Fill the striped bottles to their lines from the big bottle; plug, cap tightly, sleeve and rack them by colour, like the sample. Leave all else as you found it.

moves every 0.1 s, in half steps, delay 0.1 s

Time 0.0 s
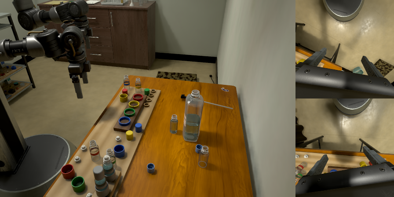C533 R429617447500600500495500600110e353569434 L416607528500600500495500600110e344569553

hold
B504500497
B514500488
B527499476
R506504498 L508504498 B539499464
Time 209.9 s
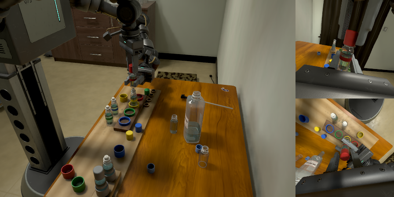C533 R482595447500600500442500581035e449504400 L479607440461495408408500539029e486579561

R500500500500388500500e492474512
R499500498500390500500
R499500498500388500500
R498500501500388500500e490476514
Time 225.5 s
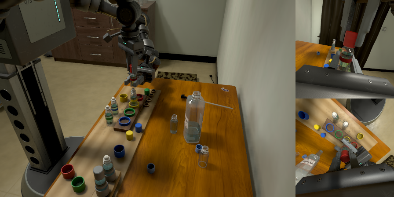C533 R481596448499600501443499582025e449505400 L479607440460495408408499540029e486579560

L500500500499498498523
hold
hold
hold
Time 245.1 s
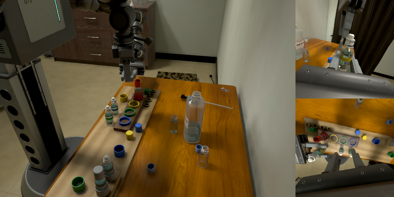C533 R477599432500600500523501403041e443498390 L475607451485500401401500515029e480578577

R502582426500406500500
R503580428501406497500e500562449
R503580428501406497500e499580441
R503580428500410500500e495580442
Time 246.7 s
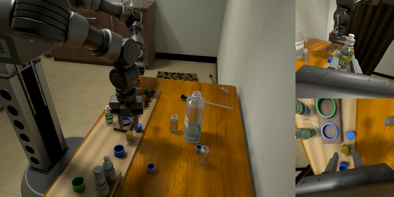C533 R479634404500600501600500492041e442526370 L475607451485500401401500515029e480578577

R500550500e504544500
R500542500e500546496
R498528501500500500469e498538494
R500512500
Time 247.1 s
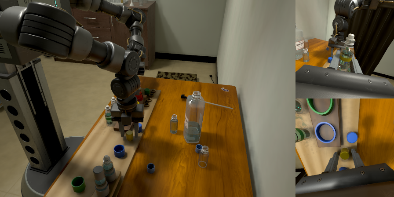C533 R479642404499600501600501492041e443534370 L475607451485500401401500515029e480578577

hold
hold
hold
hold
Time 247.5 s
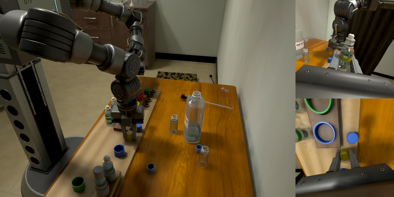C533 R479643404500600501600501492025e443536370 L475607451485500401401500515029e481578577

R500498500
R500484500500496500500
R500466500500488500500
R500436500500476500500
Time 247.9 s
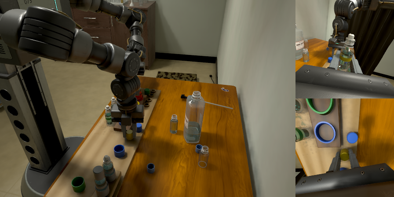C533 R479642404500600501600500493025e443536370 L475607451485500401401500515029e481578577

R500410500500464500500
R500394504500458500500
R499392513500456500500
R498398535500454500500
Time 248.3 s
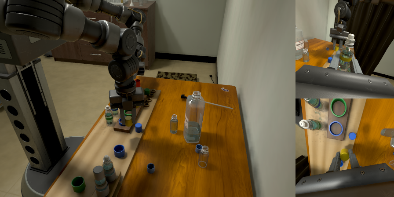C533 R479623404500600501598500519025e441523369 L475607451485500401401500515029e481578577

R498408556498454501500
R497418576498456501500
R496422587500456500500
R495426589501456502500e508438566
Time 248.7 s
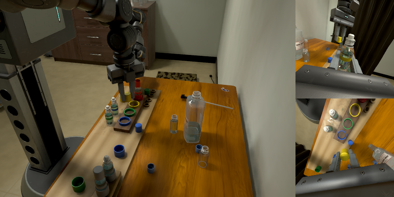C533 R478605416500600500587500548025e440508375 L475607451485500401401500515029e481578577

R495424589501454502500
R496424591500454500500
R497428593500454500500
R495440596500454500500
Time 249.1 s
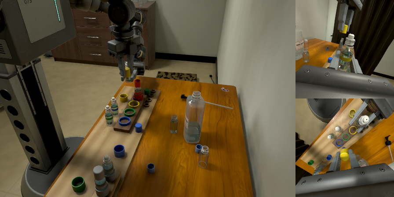C533 R477590435500600500568500574025e441496388 L475607451485500401401500515029e480578577

R496458598500456500500
R496484591502460499500
R497508578502466499500
R497528550503476501500
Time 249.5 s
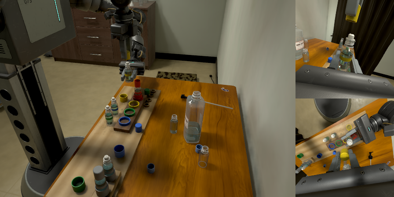C533 R476583453500600500543500590025e442489404 L475607451485500401401500515029e480578577

R499538526500486500500
R500534506500494500500
R498524501
R500512500
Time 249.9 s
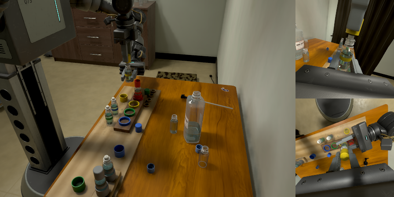C533 R476590458500600500535500594025e445493410 L475607451485500401401500515029e481578577

hold
hold
hold
hold
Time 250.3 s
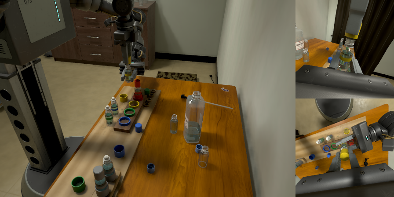C533 R476591459500600500535500594025e446494410 L475607451485500401401500515029e481578577

R499500498
R499502496
R499506496
R499512496
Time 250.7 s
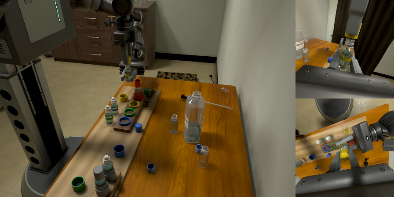C533 R476591458500600500535500594025e446494410 L475607451485500401401500515029e480578577

R499516498
R499518498
R500516500
R500510500
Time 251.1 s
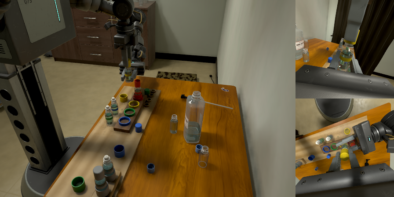C533 R476594458500600500535500594025e447496410 L475607451485500401401500515029e480578577

hold
R499504498
hold
hold
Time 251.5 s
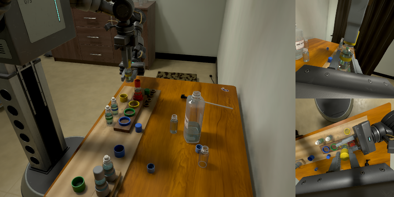C533 R476595458499600501535500594025e447497409 L475608451485500401401500515029e480578577

hold
hold
hold
hold
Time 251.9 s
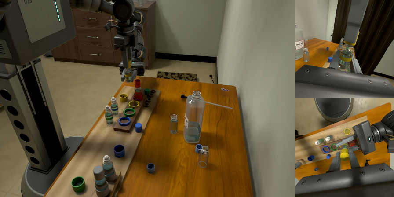C533 R476595458499600501535500594025e447497409 L475608451485500401401500515029e480578577

hold
hold
hold
hold
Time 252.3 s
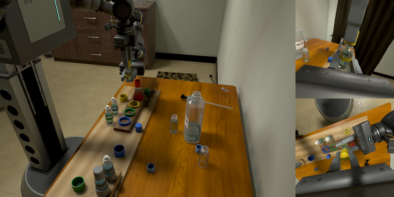C533 R476595458499600501535500594025e447497409 L475608451485500401401500515029e480578577

R500504500499506498500
R500504500499534498500
R500506500500566500500
R502506499500592500500
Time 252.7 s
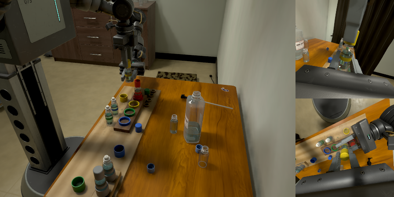C533 R476594458500600500548500588025e447497409 L475607451485500401401500515029e480578577

R502506499500608500500
R502504499500614500500
R500504500499616498500
R500504500497616499500
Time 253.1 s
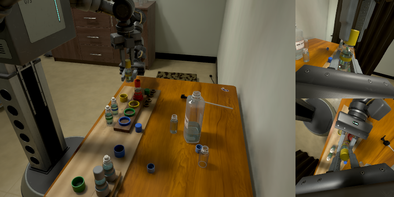C533 R476595458499600501594500534025e449502407 L475607451485500401401500515029e480578577

R502504499497616499500e506516498
R502506499500616500500e501502502
R501504497499616498500
R501504497497616499500e499496503
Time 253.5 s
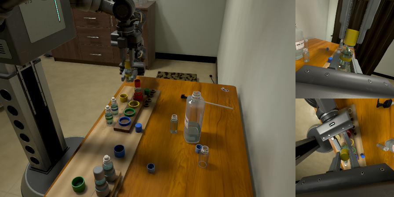C533 R476595458499600501590501457025e450505406 L475608451485500401401500515029e480579577

R501504497497616499500
R502504499497616499500e503504501
R502504499497616499500e501500502
R501504497498616501500
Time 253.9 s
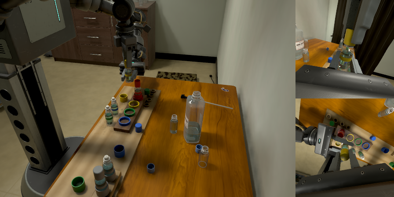C533 R476595458500600501532501405025e450505406 L475607451485500401401500515029e480579577

R501504497498616501500e499496503
R501504497497616499500
R501502497497616499500e498494505
R501504497498616501500e499498503
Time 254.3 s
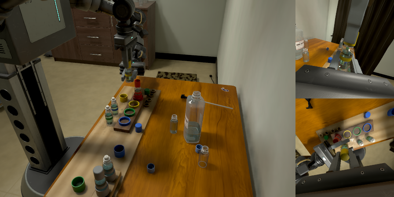C533 R476595458500600501455500411025e450505406 L475607451485500401401500515029e480578577

R501502497498616501500e501500502
R501502497498616501500e501498502
R499504498498616501500
R499504498498614501500e500502500
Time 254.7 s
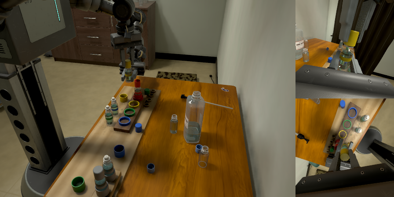C533 R476595458500600501405500470025e450505406 L475607451485500401401499515029e480578577

R499504498500616500500e500502500
R501502497500616500500e500500500
R499502498500616500500e500500500
R499502498498616501500
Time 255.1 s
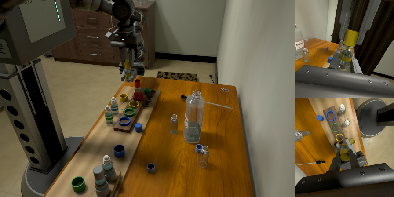C533 R476595458500600501412500547025e450505406 L475607451485500401401500515029e481578577

R499502498498614501500e504510499
R502502499500604500500e500500500
R501502497500586500500
R499502498500552500500
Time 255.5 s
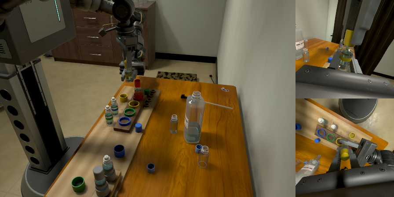C533 R476595458500600500466500594025e450506406 L475607451485500401401500515029e481578577

R500500500500522500500
hold
hold
R499502498500500500510
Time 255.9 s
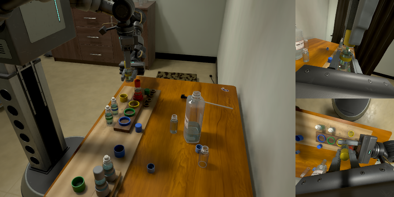C533 R476595458500600500481500598025e450506406 L475607451485500401401500515029e481578577

hold
hold
hold
R500500500500496500500e497490503
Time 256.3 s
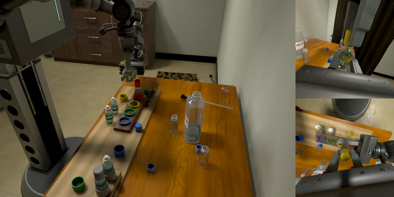C533 R476595458500600500481500598035e450507405 L475607451485500401401500515029e480578577

R500500500500468500500
R501498502499434498500
R500498500500404500500
R498500501500390500500
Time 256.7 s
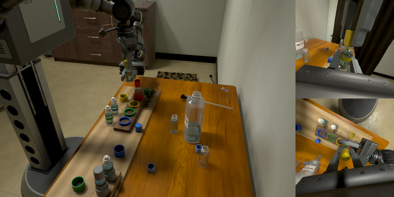C533 R476595458500600500453500588035e450504406 L475607451485500401401500515029e480578577

R500500500500384500500e491474510
R500500500502382499500
R500500500500380500500
R500500500500382500500e489472515
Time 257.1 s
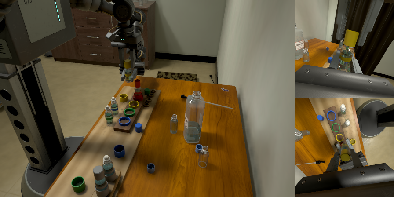C533 R476595458500600500404500527035e448500408 L475607451485500401401500515029e480578577

R500500500500382500500
R498498501500382500500
R498498501502382499500
R500500500502382499500e487474518
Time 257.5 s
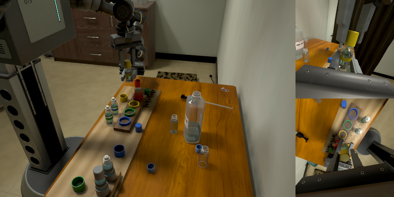C533 R476595458500600500415500448035e446495411 L475607451485500401401500515029e481578577

R501500497500382500500
R500500500499382498500
R498500501499382498500e496492506
R498500501500382500500e501502497
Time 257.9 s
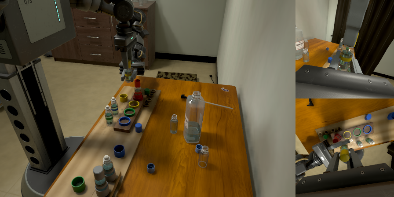C533 R476595458500600500480500402035e444490415 L475607451485500401401500515029e481578577

R499500498500382500500
R502500499500382500500e501500497
R500498500500382500500
R500500500500382500500e500502496
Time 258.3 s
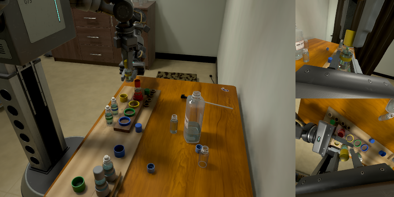C533 R476595458500600500558500418035e444490416 L475607451485500401401500515029e481578577

R500500500500380500500
R500500500500380500500e502504495
R500498500500380500500
R498500501500386500500e504506492
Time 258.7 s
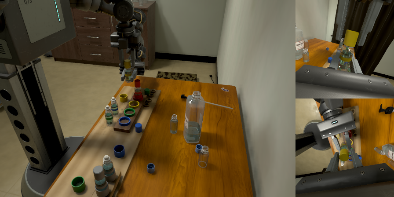C533 R476595458500600500599500488035e444490416 L475607451485500401401500515029e481578577

R500500500500398500500
R500500500500418500475
R499500498500452500500
hold
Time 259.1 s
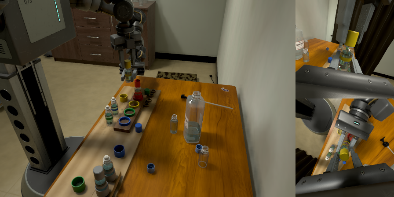C533 R476595458500600500587500550034e444490416 L475607451485500401401500515029e480578577

hold
R500500500500506500500
R500500500500534500500
R500500500500566500500
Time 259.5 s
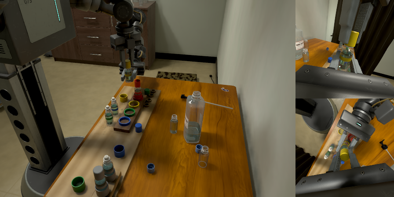C533 R476595458500600500586500550025e443489416 L475607451485500401401500515029e481578577

R500500500501592502500
R500500500500606500500
R500500500500612500500
R500500500500614500500
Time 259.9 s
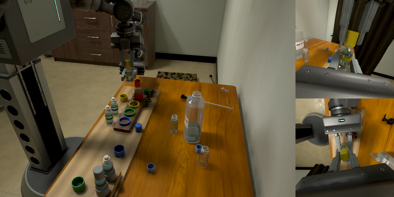C533 R476595458500600500599500489025e445493413 L475607451485500401401500515029e481578577

R500500500500614500500
R502500499500614500500
R502500499499614498500e508520486
R502500499499614498500
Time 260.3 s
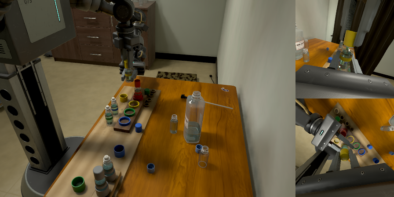C533 R476596458499600500562501421025e448498409 L475607451485500401401500515029e481578577

R500498500499614498500
R502500499499614498500
R501500497499614498500e507522491
R501500497499614498500
